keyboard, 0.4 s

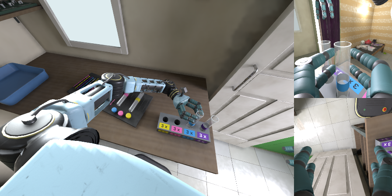R 466 318 4, 0 100 0, -90 0 44, 112, tips 19 -66 131, 19 66 131, -19 66 131, -19 -66 131. L 229 421 203, 51 -1 -86, -86 1 -51, 23, tips 19 19 130, 19 -20 131, -19 -20 131, -19 19 130. Base. Head 26 53. Camera 569, 0 80 59, 100 0 0

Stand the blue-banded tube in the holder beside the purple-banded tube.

L> f6 w1 x15
